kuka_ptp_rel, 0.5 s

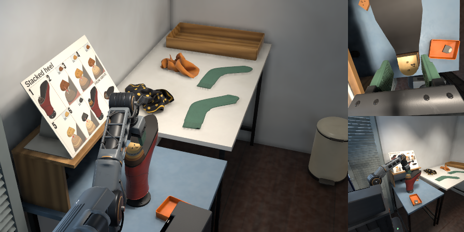R joints 71 5 67 -5 87 13, 191 -419 286, 4 -37 -93, -99 -10 0, 56. Torso joints 169. Base. Camera -441 653 1159, 35 -77 -53, -91 -41 1

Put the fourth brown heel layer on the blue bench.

PTP_REL {A1 0.13, A2 -0.86, A3 4.78, A4 0.00, A5 -3.93, A6 0.19}
